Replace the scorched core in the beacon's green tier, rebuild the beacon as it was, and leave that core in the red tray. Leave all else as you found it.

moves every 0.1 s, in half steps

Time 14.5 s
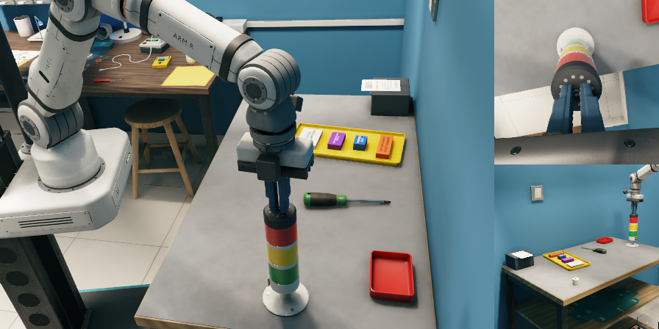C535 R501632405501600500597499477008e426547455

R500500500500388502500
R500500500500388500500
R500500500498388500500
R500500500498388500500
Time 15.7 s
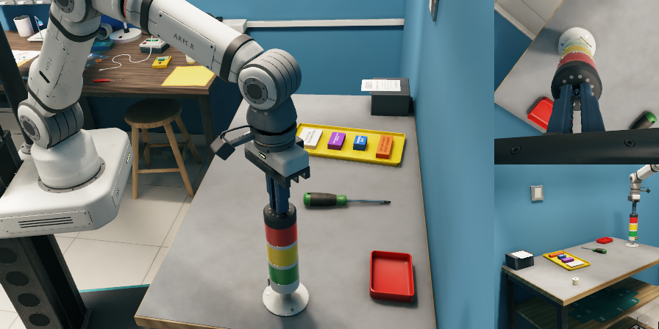C535 R501632405500600501436500576008e426547454

R500500500498388500500
R500500500500388500500
R500500500500388500500
R500500500500388500500
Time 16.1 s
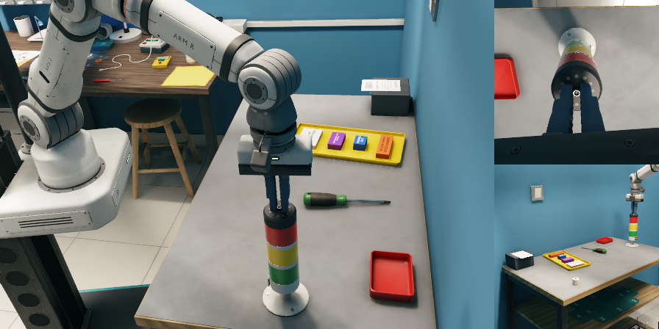C535 R501632405500600501400500504008e426547454

R500500500498386500500
R500500500498386500500
R500500500500398500500
R500500500500438500500
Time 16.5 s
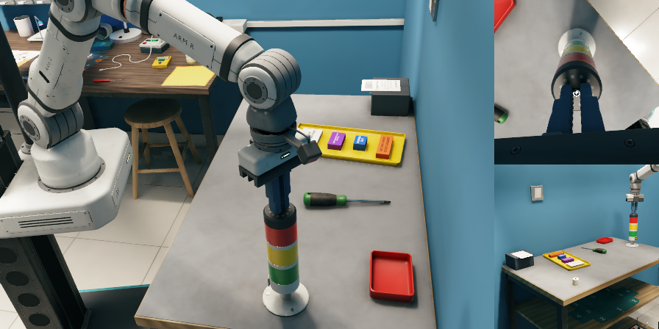C535 R501632405500600500425500434008e426547454

hold
hold
R500500500500500500510
R500500500500500500508
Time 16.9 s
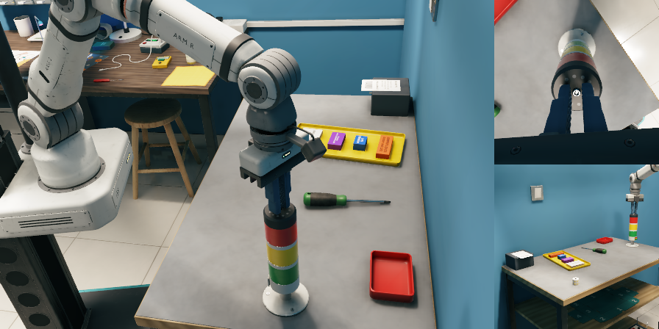C535 R501632405500600500428500431015e426547455

hold
hold
hold
R500500500500530500500
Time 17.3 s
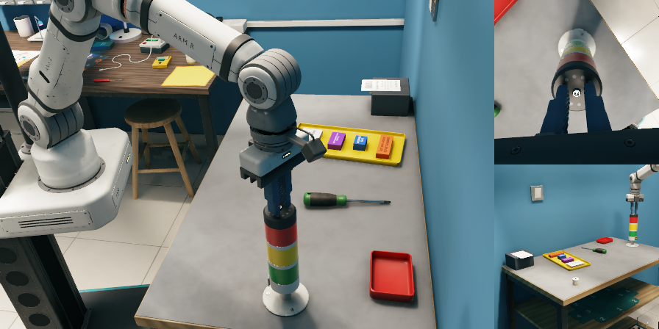C535 R501632405500600500426500433016e426547455

R500500500500574500500
R498500500500602500500
R498500500500612500500
R500500500502614500500
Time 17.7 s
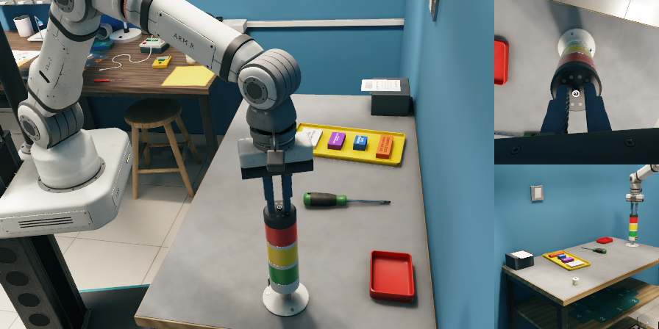C535 R500632405500600500400500501016e426547455

R500500500502612498500
R500500500500612500500
R500498500500612500500
R500500500500612500500
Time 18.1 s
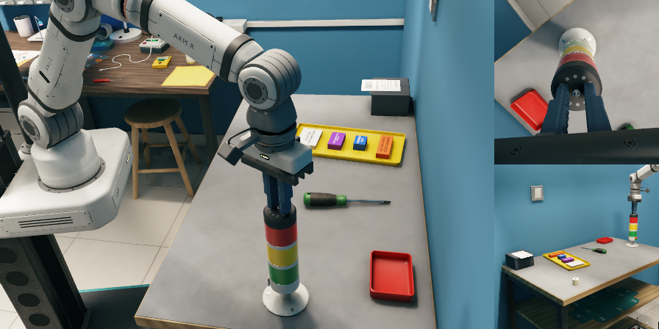C535 R501632405500600500433500574016e426547454

R500500500500614500500
R500498500500614500500
R500498500502612500500
R498500500502612498500
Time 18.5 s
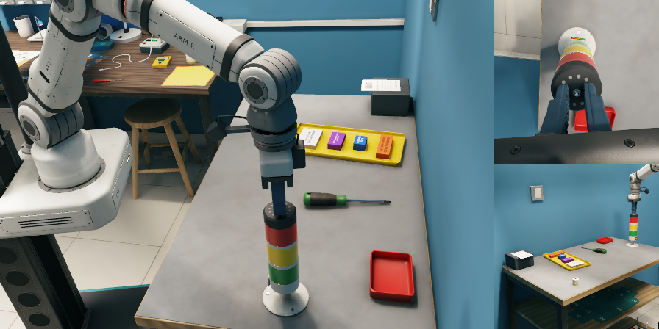C535 R501632405500600500511500599016e426547454

R498500500500612500500
R500500502500612500500
R502500500500612500500
R500500500502614500500
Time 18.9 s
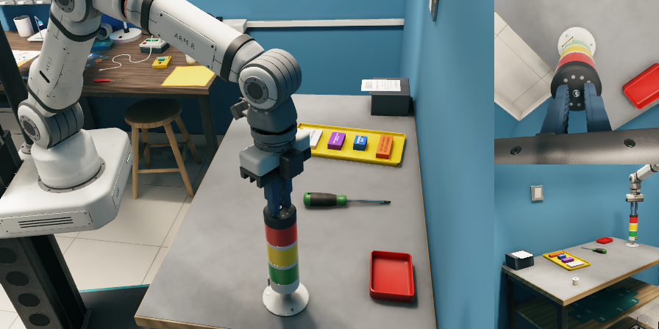C535 R501632405500600500581500559016e426547455

R498498500502614498500
R500500500500612498500
R500500500500612500500
R500500500500612500500
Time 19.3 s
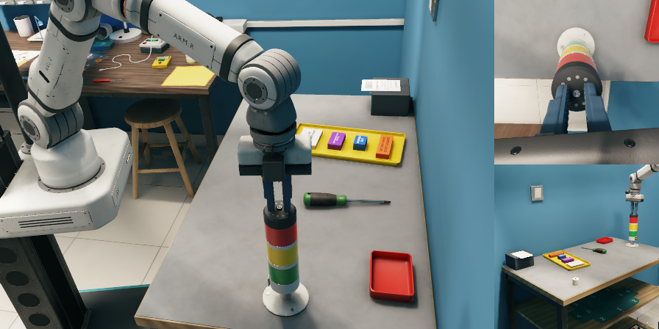C535 R501632405500600500598500479016e426547455

R500500500500612500500
R498498500502612500500
R500500500502614498500
R500500500500614498500
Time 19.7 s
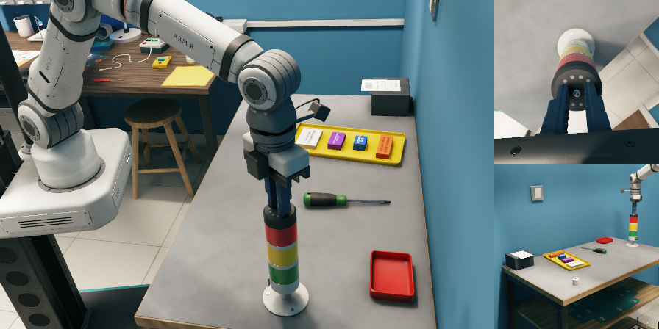C535 R501632405501600500550500413016e426547454

R500500500500612500500
R500500500500612500500
R500500500500612500500
R498498500500584500500
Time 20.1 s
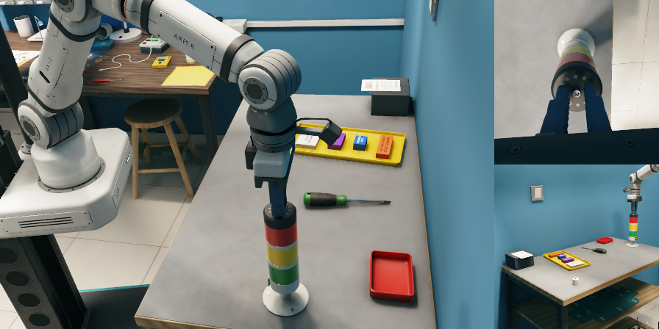C535 R501632405500600500472500404016e426547455

R500498500500540500500
R500500500
hold
R500500500500498500485
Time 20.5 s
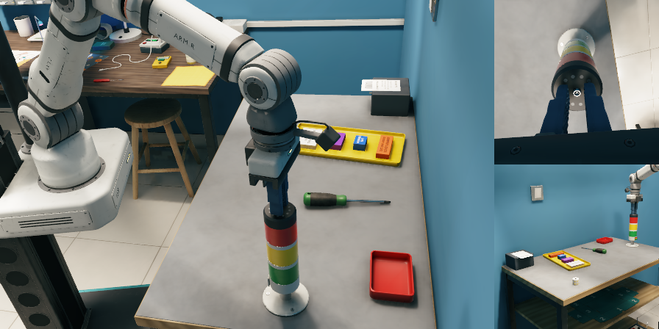C535 R500632405500600500463500407016e426547455

hold
hold
hold
hold
R500498500500472500500
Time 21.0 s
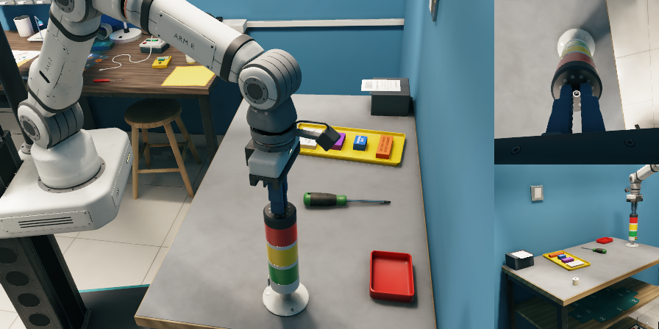C535 R501632405500600500464500407008e426547455

R500498500500426500500
R500498500500396500500
R500498500500388500500
R500498500500388500500
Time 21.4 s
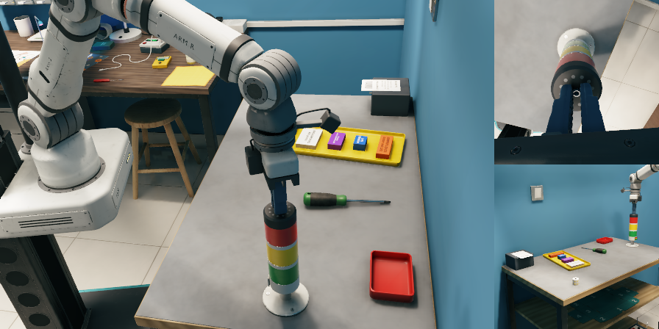C535 R501632405500600500529500404008e426547454

R500498500500388500500
R500498500500388500500
R500498502498388500500
R498498502498386500500
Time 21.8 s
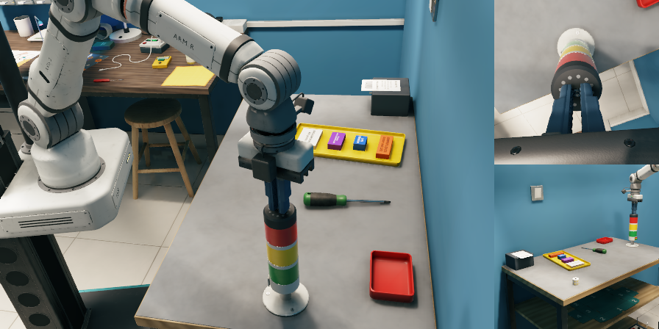C535 R501632405500600500590500457008e426547455

R498498502500386500500
R498498502500388502500
R498498502500388502500
R498498502500388500500
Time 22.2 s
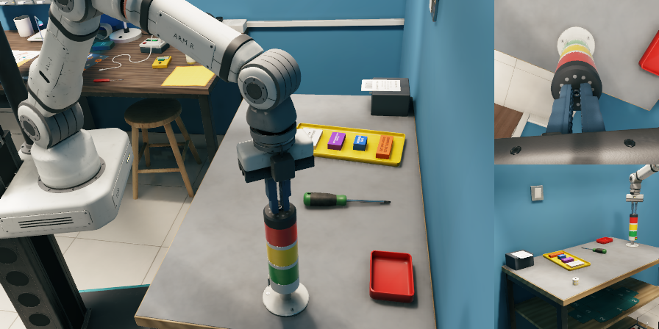C535 R501632405500600500592500538008e426547455

R498498502500388500500
R498498502500386502500
R498498500498386502500
R498498500498388500500
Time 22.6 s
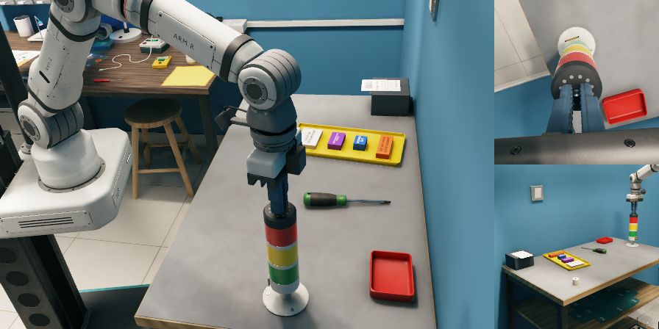C535 R501632405500600500533500594008e426547455

R498498500500388500500
R498498500500388502500
R498498500498388502500
R498498500498388500500
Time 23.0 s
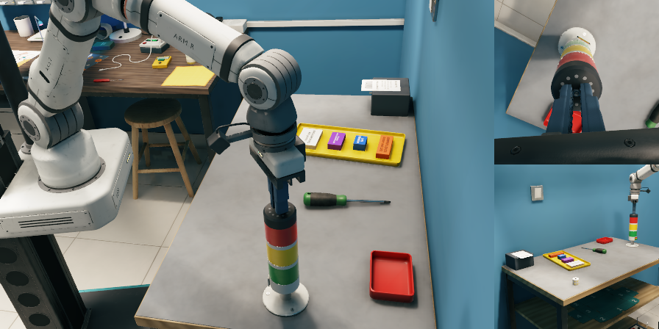C535 R501632405500600500453500588008e426547454

R498498500500386500500
R498498500500386500500
R498498500498388500500
R498498500498388500500
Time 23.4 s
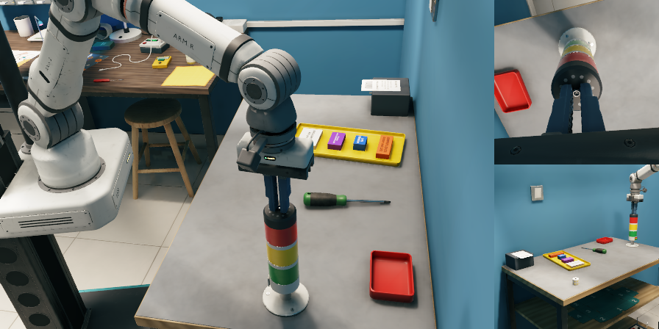C535 R501632405501600500403500524008e426547455

R498498500498388500500
R498498500500388500500
R498498500500388502500
R498498500500416502500
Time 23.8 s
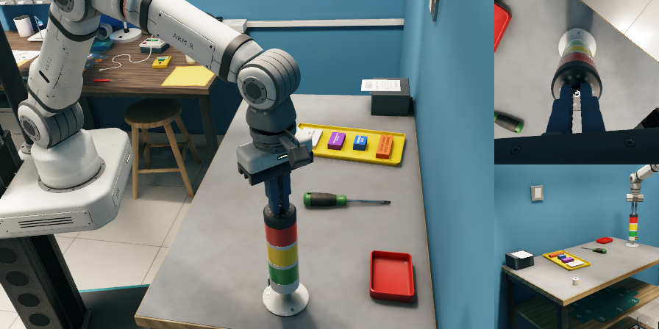C535 R501632405500600500417501445008e426547454

R498498500500460500500
hold
hold
R500498500500502500510
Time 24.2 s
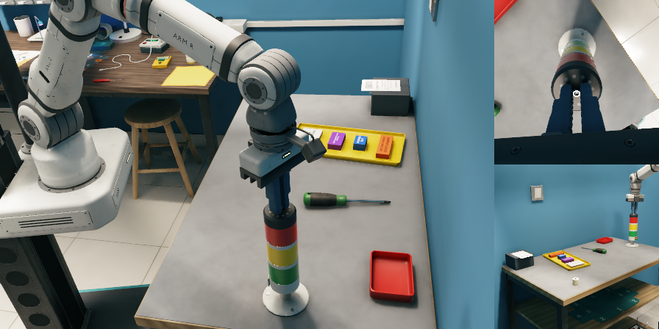C535 R501632405501600500428501431008e426547454

R500498500500500500507
R498498500500500500500
hold
R500500500
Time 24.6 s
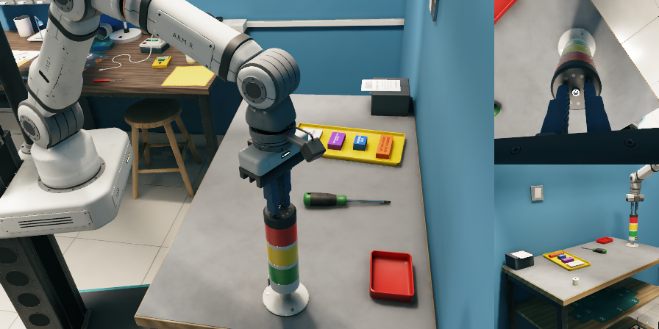C535 R500632405500600500428501431015e426547455

R500500500500530500500
R500502500500574500500
R500500500500602500500
R500500500500612500500
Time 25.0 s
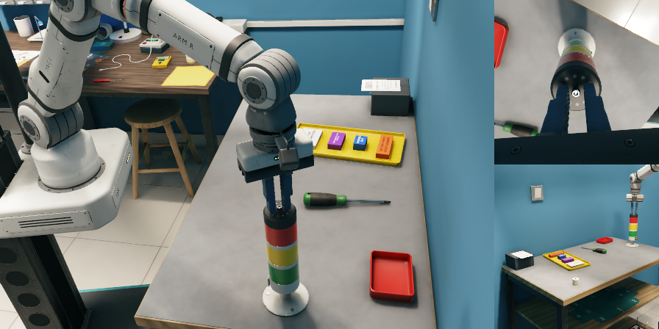C535 R500632405500600500402500480015e426547455

R500500500500612500500
R500500500502612500500
R500500500502612500500
R500500500500614500500
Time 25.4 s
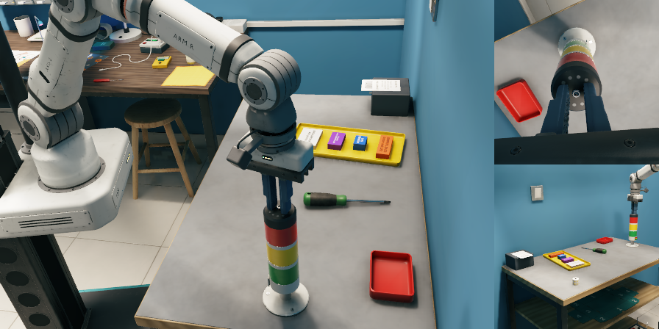C535 R500632405500600501419500559015e426547454

R500500502500614500500
R500498502500612500500
R500498500500612500500
R500500500500612500500
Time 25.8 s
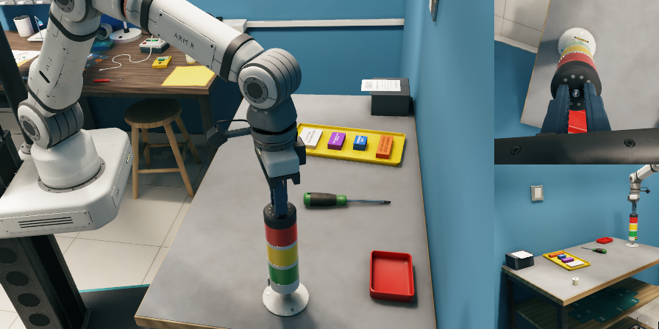C535 R501632405500600500490500599015e426547455

R500500500500612498500
R500500500502612498500
R498500500502614500500
R498500500502614500500
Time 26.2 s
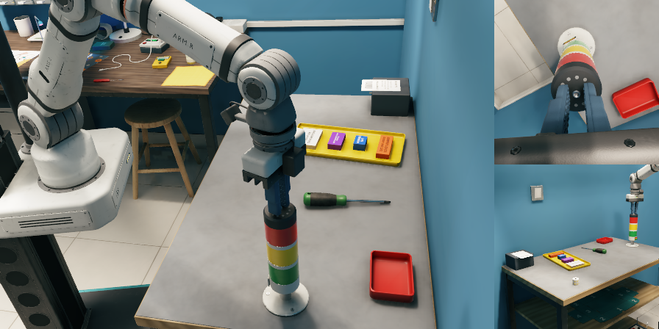C535 R500632405500600500567499574015e426547455

R500500500500612500500
R500498500500612500500
R500500500500612500500
R500500500502612500500
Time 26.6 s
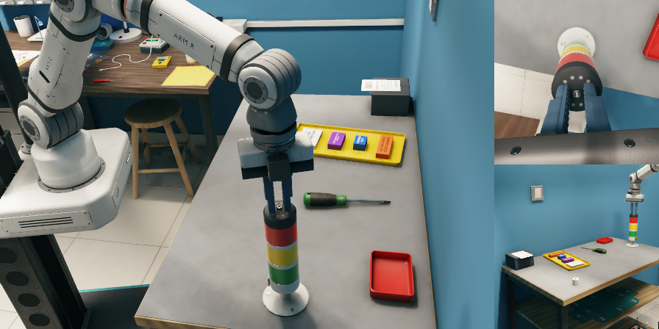C535 R500632405500600500600500501015e426547455

R500500500502614498500
R500498500500614500500
R498498500500612500500
R500500500500612500500
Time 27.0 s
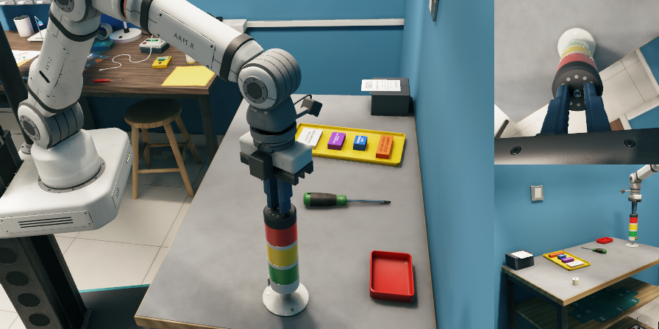C535 R500632405500600500567500426015e426547455

R500500500500612500500
R500500500500612500500
R500500500500612498500
R500500500500612498500
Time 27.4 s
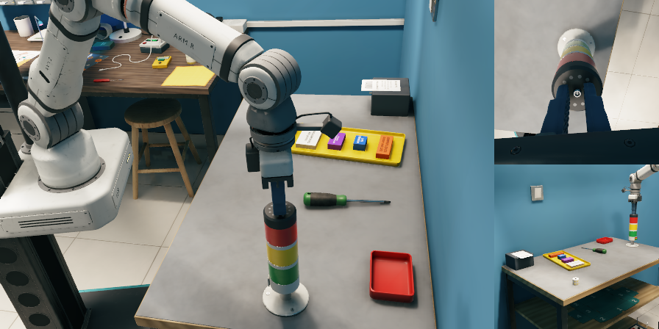C535 R501632405500600500491500400015e426547455

R500500500500584500500
R500500500500540500500
hold
hold
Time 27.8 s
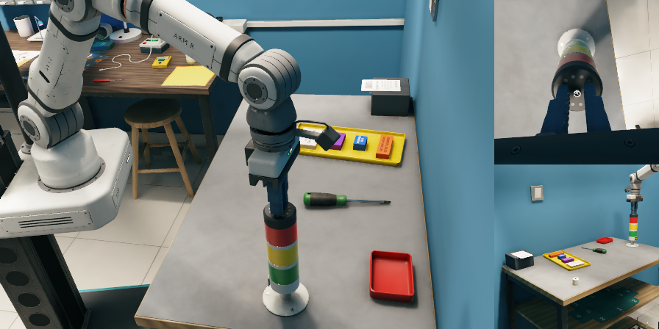C535 R500632405500600500463500407015e426547455

R500498500500500500485
hold
hold
hold
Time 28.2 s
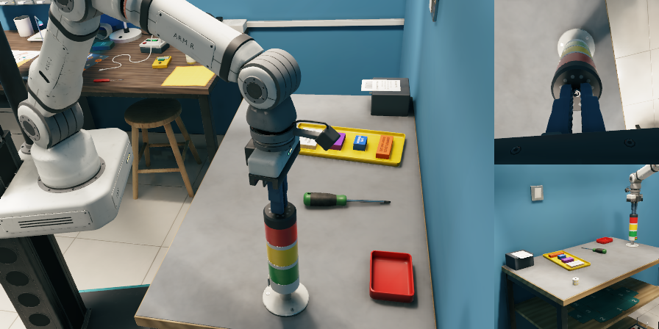C535 R501632405500600500463500407008e426547455

R500500500500488500500
R500500500500448500500
R500500500500408500500
R500500500500392500500
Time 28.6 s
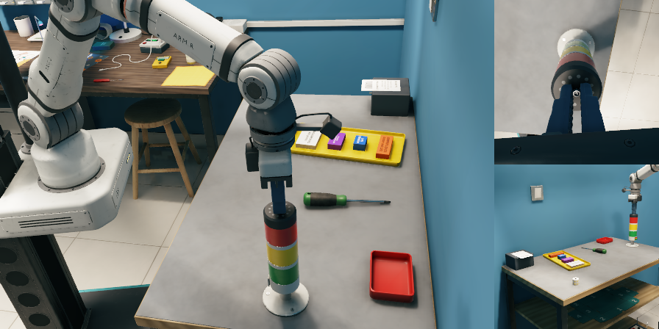C535 R501632405501600500509500400008e426547455

R500500500500388500500
R500500500500388500500
R500500502498388500500
R498500502498388500500
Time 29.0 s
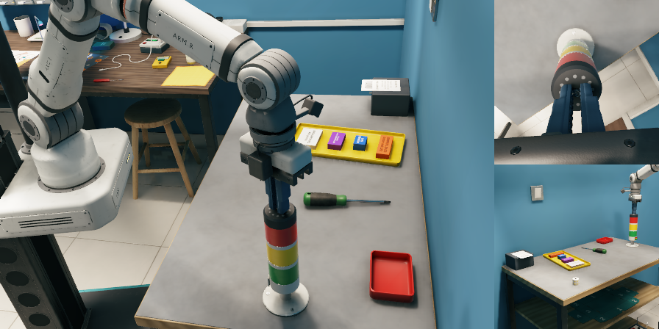C535 R501632405501600500579499439008e426547455

R498500502500386502500
R498500502500386502500
R498500502500388502500
R498500502500388500500
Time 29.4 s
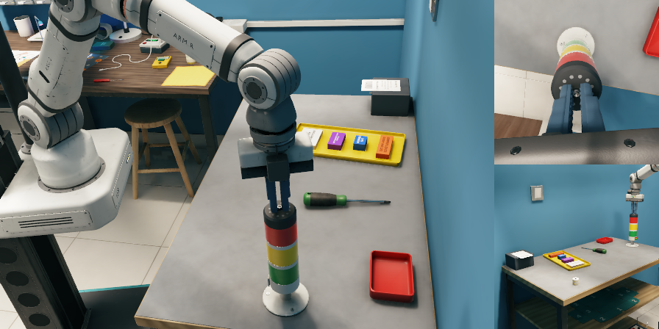C535 R501632405501600500598499518008e426547455

R498500502500388500500
R498500502500388502500
R498500502498386502500
R498500502498386500500
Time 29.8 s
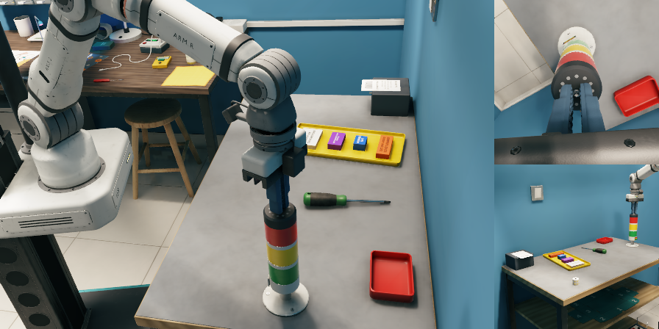C535 R501632405501600500552500585008e426547455

R498500502500388500500
R498500500500388502500
R498500500500388502500
R498500500498388502500
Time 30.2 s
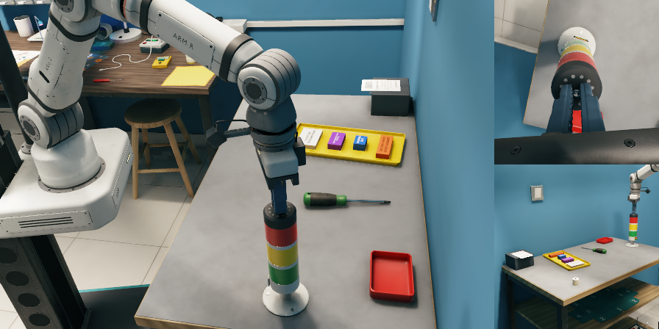C535 R501632405501600501473500596008e426547454

R498500500498386500500
R498500500500386500500
R498500500500388500500
R498500500498388500500
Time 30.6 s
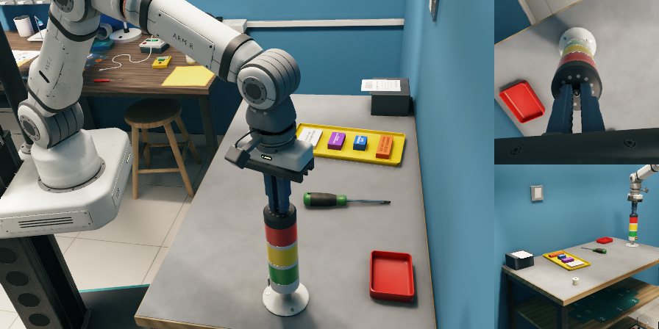C535 R501632405501600501410501544008e426547454

R498500500498388500500
R498500500498388502500
R498500500500386502500
R498500500500386500500
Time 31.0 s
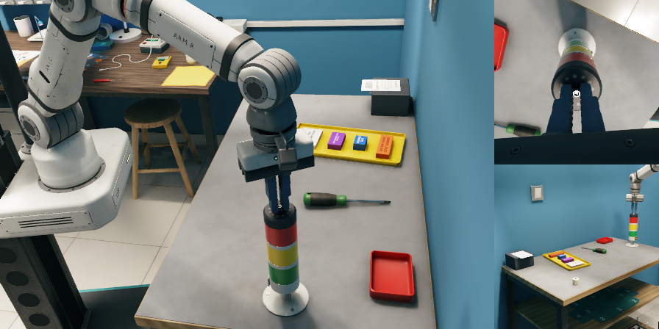C535 R501632405500600501407501462008e426547455

R498500500500398500500
R498500500500438500500
hold
hold
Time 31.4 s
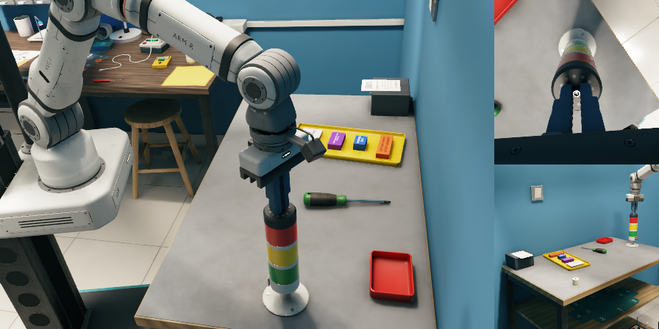C535 R501632405501600501428501431008e426547454

R498500500500500500510
R498500500500500500507
hold
hold
hold
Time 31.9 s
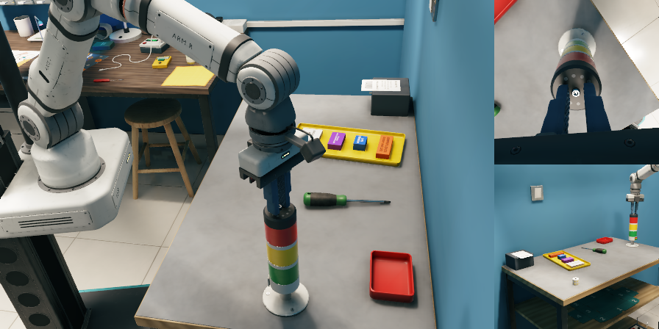C535 R500632405501600501428501431015e426547454

R500498500500530500500
R500500500500574500500
R500500500500604500500
R500500500500612500500
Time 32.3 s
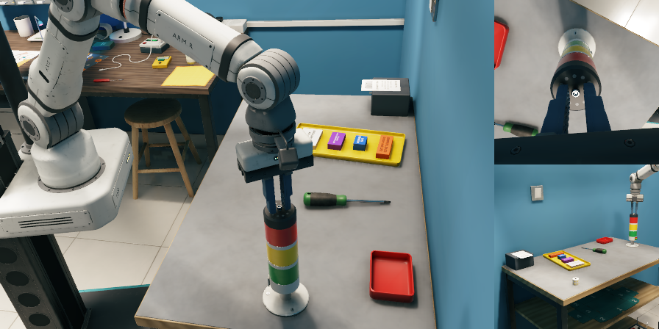C535 R500632405501600500402501480015e426547455

R500500500500612500500
R500500502502612500500
R500500502502614500500
R500500500500614500500
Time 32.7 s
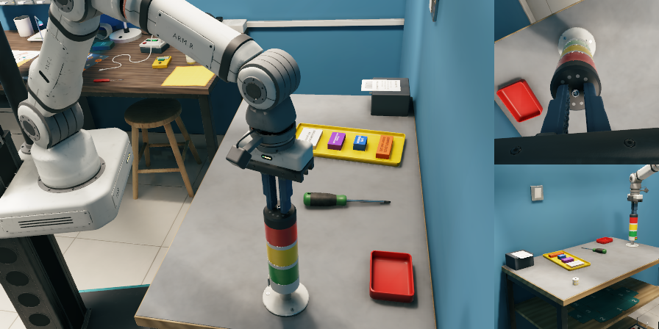C535 R500632405500600500420500559015e426547455

R500500500500612500500
R500500500500612500500
R500498500502612500500
R500498500502612500500
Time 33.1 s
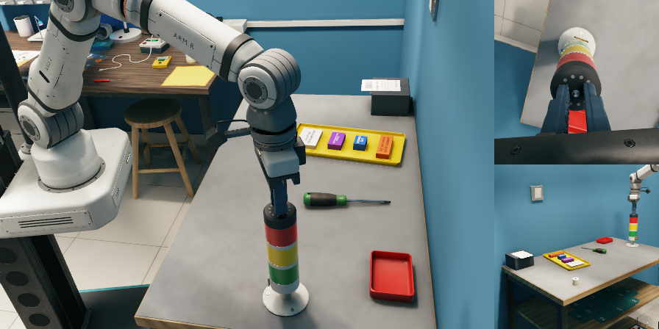C535 R501632405500600501490499599015e426547455

R500500500500614500500
R500500500500614500500
R500500500500612500500
R498500498500612500500
